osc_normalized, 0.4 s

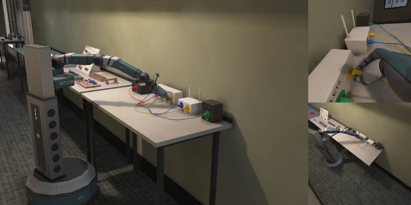R 535 -705 51, 71 -8 -70, -31 -93 -21, 4, tips 15 34 124, 15 61 126, 7 45 63. Base. Camera -1096 -2170 683, 68 67 -29, 70 -71 0

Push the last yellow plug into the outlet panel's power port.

[0.044, -0.004, 0.014, 0.000, 0.003, 0.009, 1.00, 0.015, 0.076, -0.052, 0.024, -0.082, -0.061, 0.000, 0.000, 0.000, 0.000, 0.000, 0.000]
